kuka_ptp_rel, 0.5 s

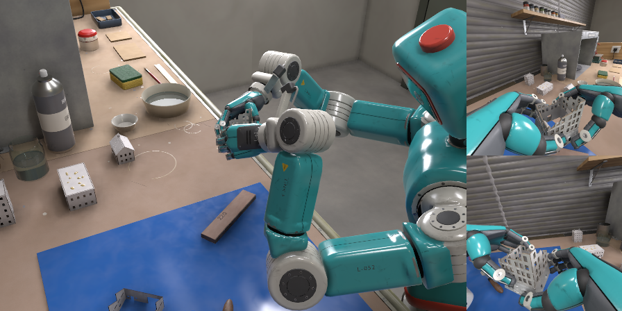R joints 83 18 -38 89 -97 71 -119, 391 54 1083, -31 80 -52, 93 36 0, 43, tips 10 4 83, 14 58 83, 3 57 83, -8 56 80, -19 61 71. L joints 77 23 -15 118 51 -111 87, 383 76 1097, 27 -71 -65, -94 -35 0, 33, tips 10 -8 82, 14 -51 83, 3 -51 83, -8 -52 80, -18 -47 72. Torso joints 286. Camera 193 687 1515, 26 -78 -58, -95 -32 0

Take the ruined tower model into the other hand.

R: GRIP(21.9)
R: SET_thumb({thumb_x 0.2, thumb_y 10.2, thumb_z -0.8})
R: SET_index({index_x 0.0, index_y -4.9, index_z -0.6})
R: SET_middle({middle_x 0.0, middle_y -2.6, middle_z -0.7})
R: SET_ring({ring_x 0.0, ring_y -4.8, ring_z 0.1})
R: SET_little({little_x 0.0, little_y -9.6, little_z 0.2})
L: GRIP(17.7)
